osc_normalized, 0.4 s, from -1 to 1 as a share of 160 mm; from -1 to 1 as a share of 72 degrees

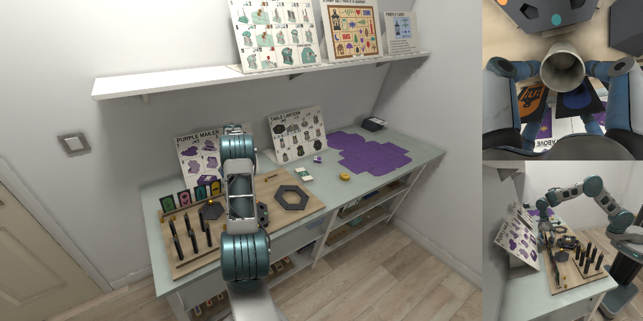R 605 -338 87, 0 0 -100, 93 37 0, 81, tips 0 -52 157, 52 0 157, 0 48 157, -48 0 157. Base. Camera 8 107 751, 63 -52 -58, -64 -77 0

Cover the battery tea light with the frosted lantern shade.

[0.000, 0.000, 0.000, 0.000, 0.000, 0.000, 0.24, 0.000, 0.065, -0.006, -0.085, 0.000, -0.016, 0.000, -0.068, -0.016, 0.068, 0.000, -0.016, 0.000, 0.000, 0.000]
